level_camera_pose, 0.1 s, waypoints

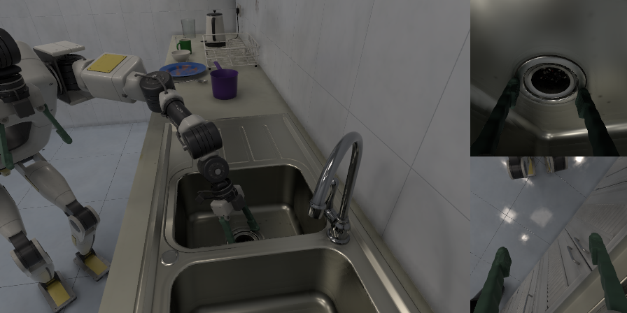R -506 375 588, -7 100 6, 61 -1 79, 124. L 17 676 547, 35 91 -22, 54 0 84, 90. Camera 1356, -1 57 82, 100 2 0
R374594397493600506561499579124 L504669387535591478554500584090

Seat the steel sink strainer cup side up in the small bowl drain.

L505669387536590477554500584090
